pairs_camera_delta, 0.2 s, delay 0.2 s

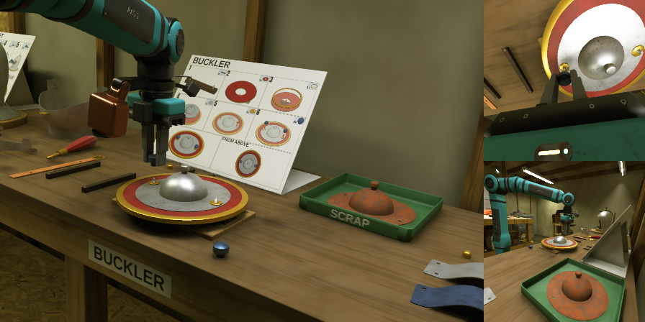R -171 -7 887, -7 96 28, 83 22 -52, 23. Camera 342, 7 -96 -28

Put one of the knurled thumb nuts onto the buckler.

position x=-1 y=+15 z=+4 rotation rx=+0.0 ry=-0.1 rz=+0.1 grip=-23
